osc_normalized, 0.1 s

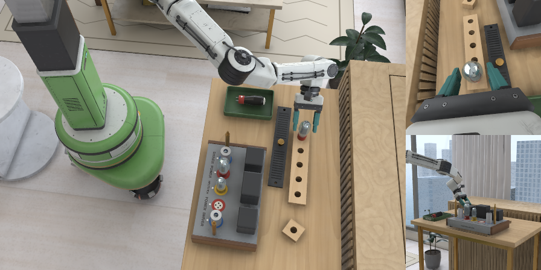R 817 -326 88, -11 -70 -71, -99 16 0, 60. Base. Camera 469 -1087 1427, -1 49 -87, 100 -3 -3

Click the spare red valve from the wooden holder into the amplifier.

[0.000, 0.000, 0.000, 0.000, 0.000, 0.000, -0.27, 0.000, 0.000, 0.000]
